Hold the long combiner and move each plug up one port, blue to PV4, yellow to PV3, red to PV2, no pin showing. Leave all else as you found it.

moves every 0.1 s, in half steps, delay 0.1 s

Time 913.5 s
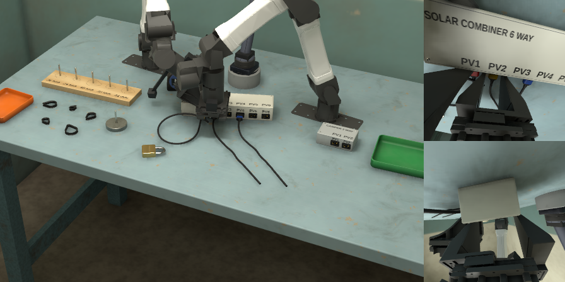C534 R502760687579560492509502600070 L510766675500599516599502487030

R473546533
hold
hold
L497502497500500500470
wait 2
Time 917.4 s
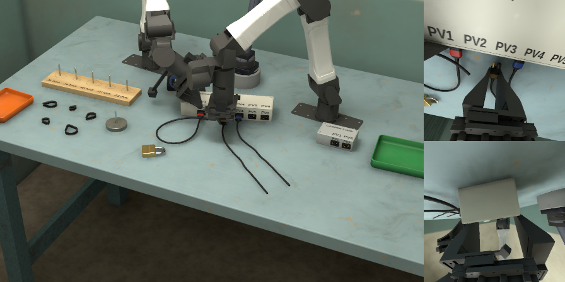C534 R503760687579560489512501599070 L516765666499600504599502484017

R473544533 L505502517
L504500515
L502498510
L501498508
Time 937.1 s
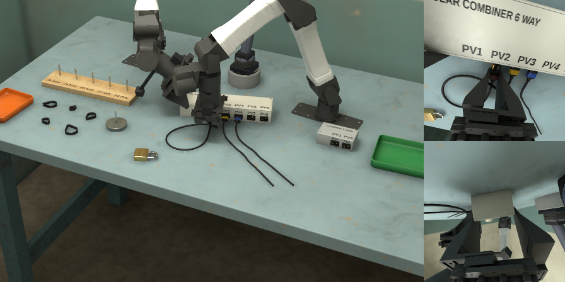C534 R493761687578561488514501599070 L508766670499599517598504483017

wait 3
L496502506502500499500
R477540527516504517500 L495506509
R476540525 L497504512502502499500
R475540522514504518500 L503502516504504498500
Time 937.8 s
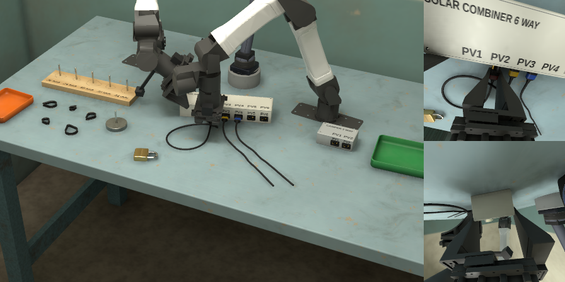C534 R493761687578561488514501599070 L507766671500599517598503482017

R473540518512504519500 L506500519506504498500
R467538505507508521500 L511498526509502496500
R454534470492512527500 L525490553521504489500
R441530434476516534500 L539482581534506483500
R438528426474518535500 L541480587538506482500
R441528427474518535500
R441528427 L541480585
hold
L541480585
hold
R444528435477516534500 L538482577534504483500
R462532482498510525500 L522498541519502490500
R479534527516504517500 L507514506505500496500
R481534536520504516500 L504516498501498497500
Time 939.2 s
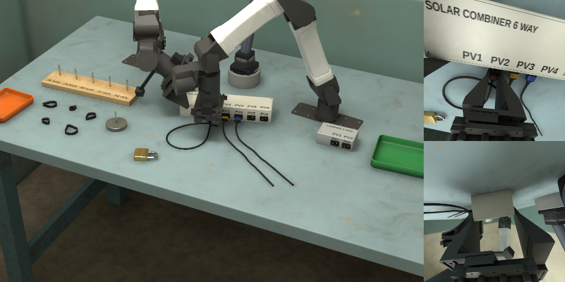C534 R493761687578562488514501599070 L508766672500598518598503481017

R480536535520504516500
R476536530 L507506506
R474538526516504517500 L507500512505502496500
R473538523514504518500 L509498516507502495500
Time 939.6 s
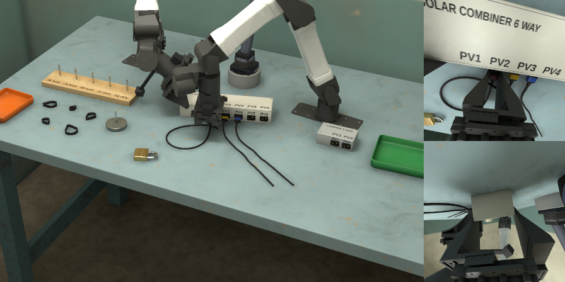C534 R493761687578561488514501599070 L508767672501598517598503482017

R471538519512506519500 L510498518507502495500
R471538519 L517500514508500494500
L517496510507498497500
R473538518 L514492512
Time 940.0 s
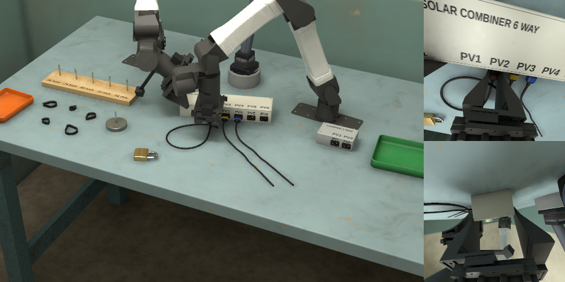C534 R492761687578561488514501599070 L508767672500598518598503482017

L507486517506502498500
L503490516506504498500
L499494518
L494496518
L494500518507502497500
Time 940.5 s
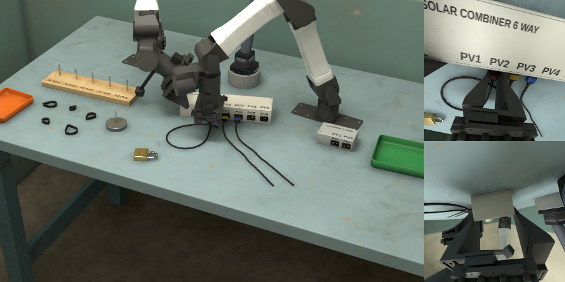C534 R493761687578561488514501599070 L508767672500598518598503481017

L500504515508502494500
L506508513508500494500
L509504511507498497500
L513500510
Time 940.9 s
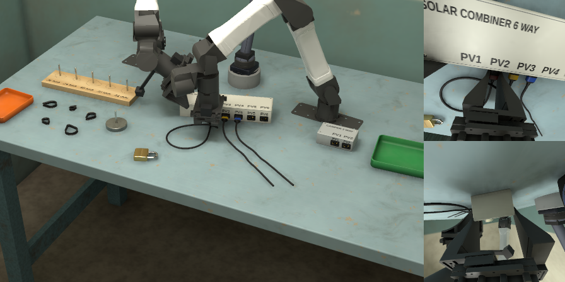C534 R493761687578561488514501599070 L508767672503598518598501481017

L515496511506498499500
R470538511509506520500 L517492519508498499500
R454534474494512527500 L526486552522502491500
R441530438480516535500 L537480582535506481500
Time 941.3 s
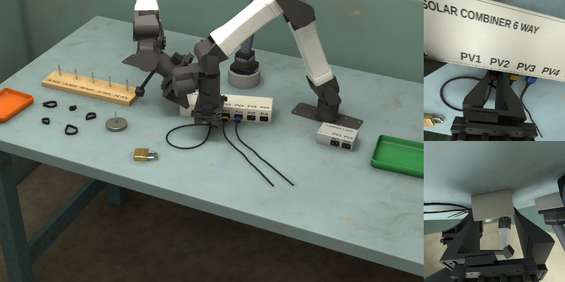C534 R492761687578562488514502599070 L508767672501598518598503482017

R438530431476518534500 L540478587537506480500
L539478586
R440528432
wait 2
R404546408468526553500 L551470613533506480500
R371556381460534569500 L563462643532506478500
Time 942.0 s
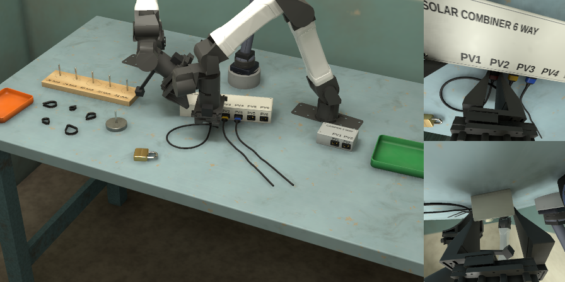C534 R492761686577562487514502599070 L508767673501598519598502482017

R352540342443542576500 L578450673549504472500
R338518304425550580500 L590438696569506464500
R331502283417554581500 L597434711581510461500
R326494272411556582500 L597432717
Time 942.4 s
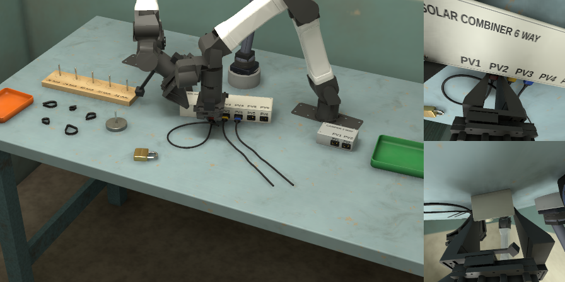C534 R491761686577563487515503599070 L509766674500599510599502485017

R331500283416552579500 L593438708576514465500
R337510298423550579500 L588444700573514467500
R338512300 L585444694585512464500
R342516309428548576500 L582444680591508463500
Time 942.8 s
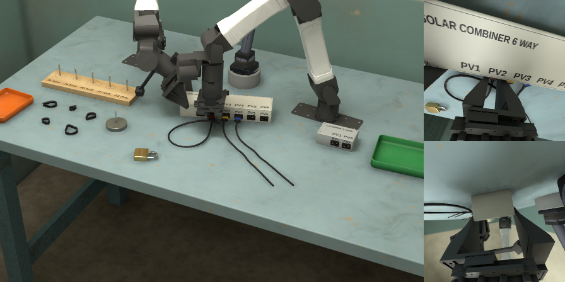C534 R491761686577563487515502599070 L509766675499600502599501484017

R369538362450536567500 L563460643575508472500
R403556426478524555500 L540478594553506482500
R444548481500514535500 L516490543527504493500
R477534523516504517500 L497498499506502499500
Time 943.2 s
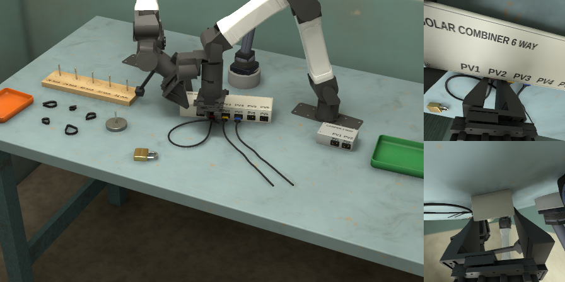C534 R492761686577562488515502599070 L509766675499600502598501482017

R483532531519502514500 L493500490503500501500
L494500492503500501500
hold
R477536527
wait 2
R490514513509502507500 L497500497503502501513
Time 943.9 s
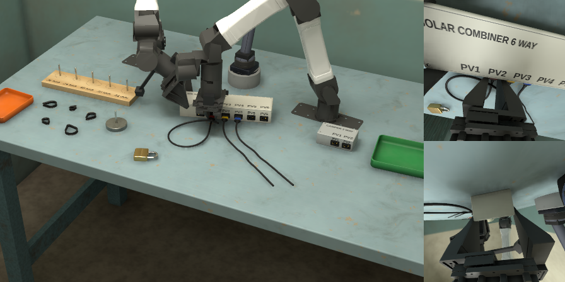C534 R493761687578561488514501599070 L508767673498600501598502483017

R503498497500500500510
R502494495499500498500
L497500497
hold
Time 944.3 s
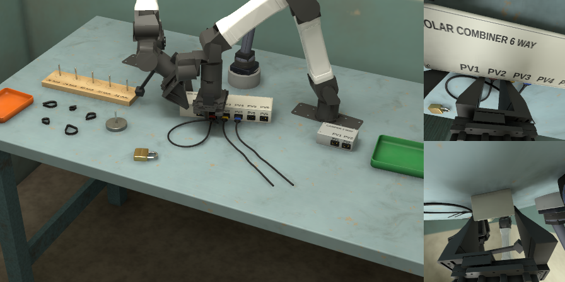C534 R493760686579560488514501599075 L508766673498600501598502482030

R502496499 L497498499
R495484498 L496484502504498500500
R486468497497500499500 L497468503504498500503
R477454503 L500452504509498501500
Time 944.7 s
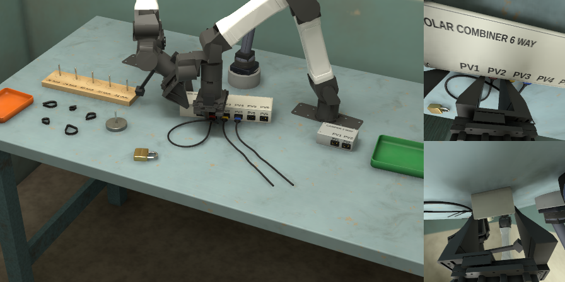C534 R493759686579560488514501599075 L508766673498600502598502482030

R467444505 L505440502511500500504
R461442506 L508434499513500501500
R457444505 L514432496513500501506
R455452506 L519438494513500501500
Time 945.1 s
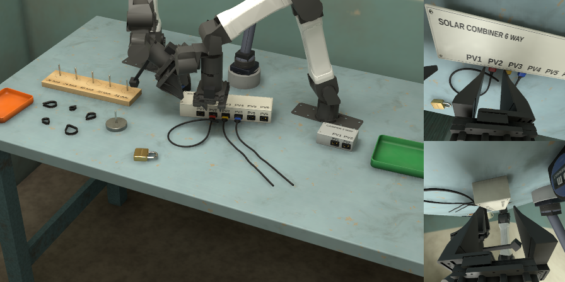C534 R487750687579560488514502599075 L509756674499600509599502483042

R457458505502500499500 L524444494513500501500
R465466504 L523456492511500500500
R472474501 L519466494509500501500
R483484501
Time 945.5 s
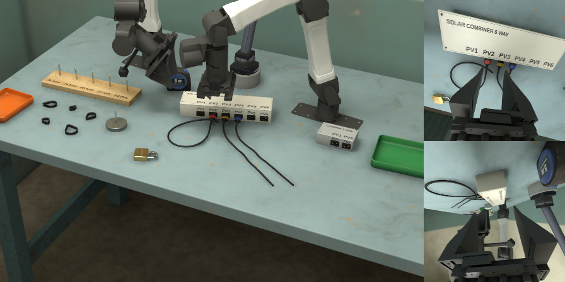C534 R481744688579560488514501599075 L513749673500599515599503483042

R491492499499500498500 L504488498503500501503
hold
hold
hold
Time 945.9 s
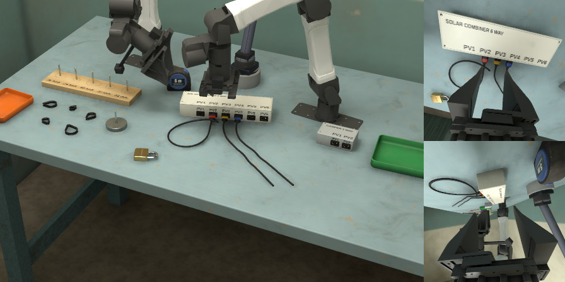C534 R478743689579560488513501599075 L514747672501598517599502483045

hold
hold
hold
hold
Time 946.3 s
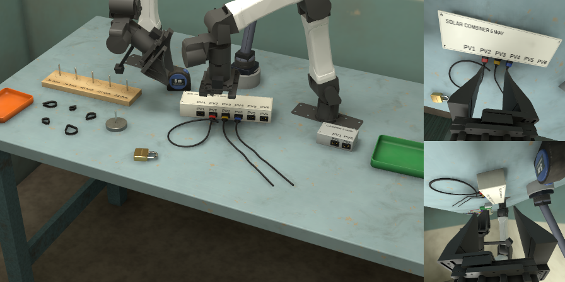C534 R478743689579560488513501599075 L514747672501598517599502483045

hold
hold
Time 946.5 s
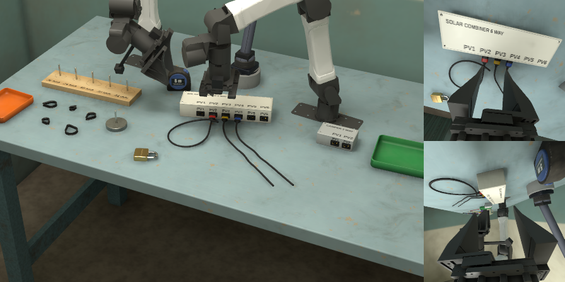C534 R478743689579560488513501599075 L514747672501598517599502483045

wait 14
R501498497
done
